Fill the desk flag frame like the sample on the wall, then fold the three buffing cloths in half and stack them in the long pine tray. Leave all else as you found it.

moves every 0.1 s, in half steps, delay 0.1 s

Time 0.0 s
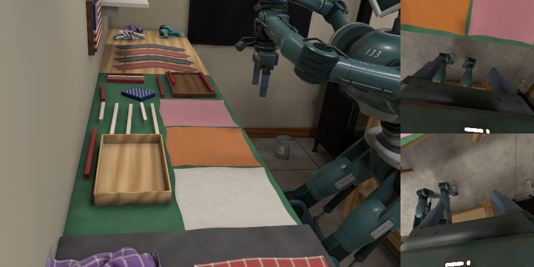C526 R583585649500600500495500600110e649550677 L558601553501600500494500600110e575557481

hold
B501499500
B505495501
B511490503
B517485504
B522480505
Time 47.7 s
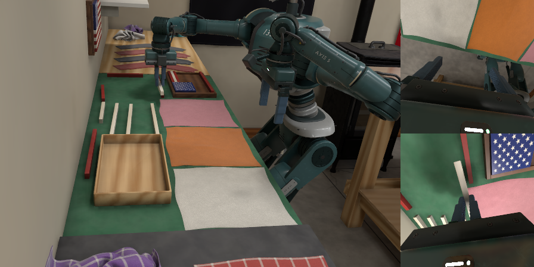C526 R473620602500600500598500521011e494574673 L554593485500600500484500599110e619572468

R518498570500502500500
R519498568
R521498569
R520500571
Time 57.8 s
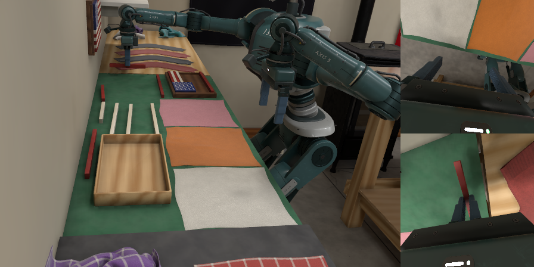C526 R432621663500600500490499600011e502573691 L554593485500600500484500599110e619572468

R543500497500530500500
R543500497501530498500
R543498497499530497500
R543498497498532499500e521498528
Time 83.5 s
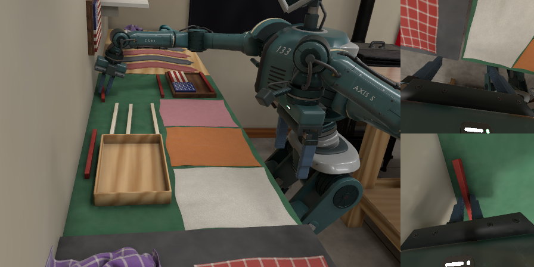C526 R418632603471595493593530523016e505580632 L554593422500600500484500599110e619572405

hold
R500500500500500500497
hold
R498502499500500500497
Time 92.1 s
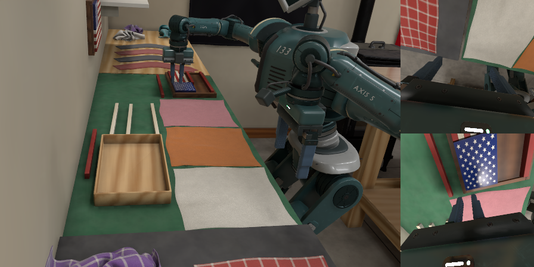C526 R487619607500600501598500518020e541572662 L554593422500600500484500599110e619572405

R478498417
R480500418
R480500418
R481500416
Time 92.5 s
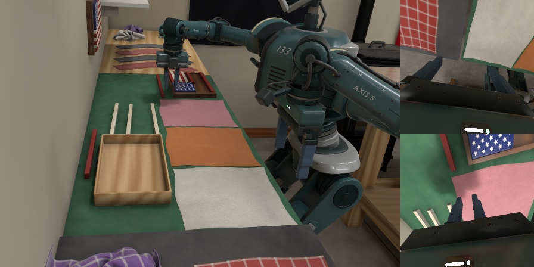C526 R483619589499600500598501518023e525574653 L554593422500600500484500599110e619572405

R479498415
R478498417500502500503
R480500418
R480500418
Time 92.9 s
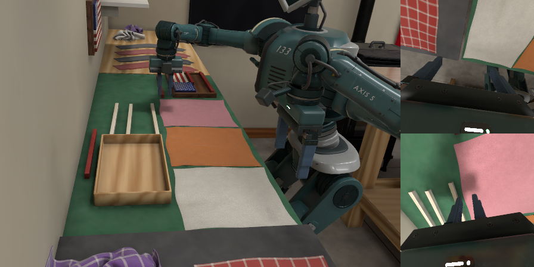C526 R479619572500600501598500517026e511576641 L554593422500600500484500599110e619572405

R481500416
R481502419
R484514431
R486528447
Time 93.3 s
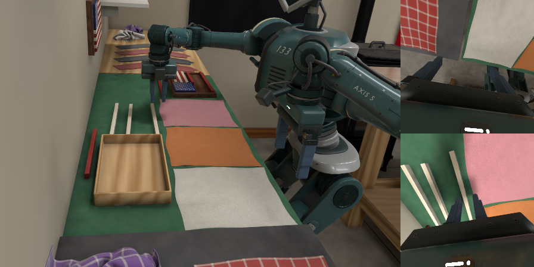C526 R475619554500600501598500517026e500577625 L554593422500600500484500599110e619572405

R492546470
R495554488
R498544499e504516505
R500528500e503506504
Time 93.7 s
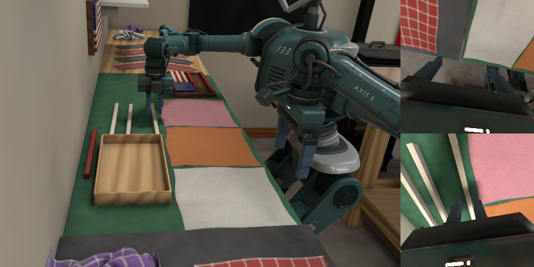C526 R473629549500600500598500517026e498581619 L554593422500600500484500599110e619572405

R500514500
hold
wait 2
R502500501
R502502501498500499496
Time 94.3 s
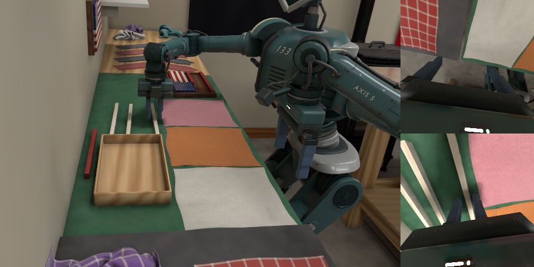C526 R473631549499600500598501518026e498582619 L554593422500600500484500599110e619572405

hold
R500500500500500500496
hold
R501500498500500500496
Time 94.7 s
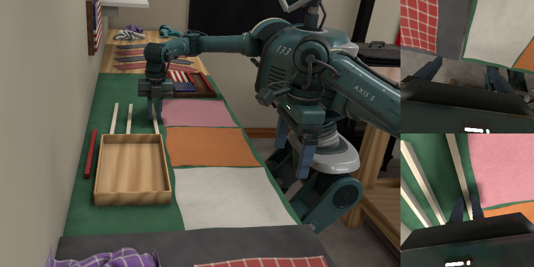C526 R474631549500600500598500517018e498582620 L554593422500600500484500599110e619572405

hold
R500500500500500500496
hold
R500500500500500500497
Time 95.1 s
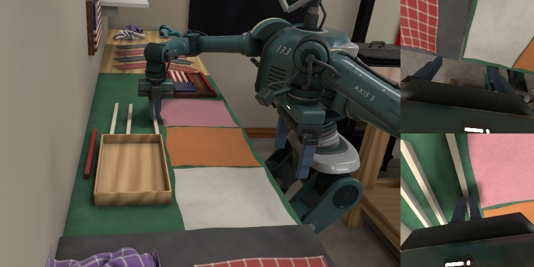C526 R474631549500600500598500518011e498582620 L554593422500600500484500599110e619572405

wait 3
R500492500
R500482500
R500466500
R503456504
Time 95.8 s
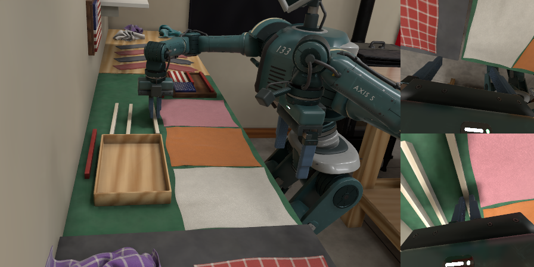C526 R474630549500600500598500518011e498581620 L554593422500600500484500599110e619572405

R506456515
R508464530
R515478547
R520490559
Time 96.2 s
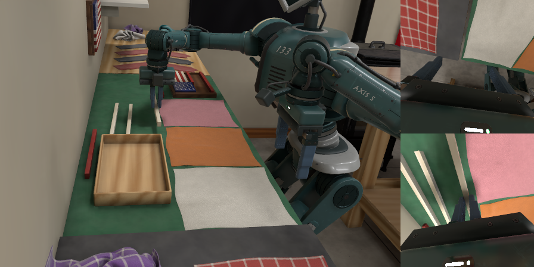C526 R475621552500600500598500517011e499578622 L554593422500600500484500599110e619572405

R522498567
R522500567
R522500567
R524500568
